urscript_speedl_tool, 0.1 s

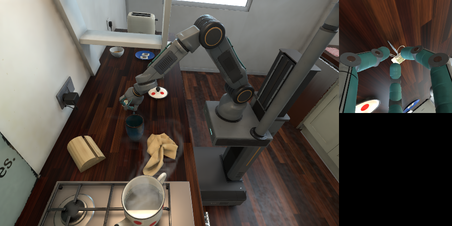R -171 645 730, -44 84 32, -53 -53 67, 20, tips 0 -19 147, 16 9 146, -16 9 146. Camera 1604, 6 69 72, 100 -9 0

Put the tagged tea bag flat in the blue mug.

speedl(in_tool([-0.016, -0.007, 0.055, 0.00, 0.00, 0.00]), a=5)
rq_move(218)
set_thumb([0.000, 0.000, 0.000])
set_index([0.000, 0.000, 0.000])
set_middle([0.000, 0.000, 0.000])
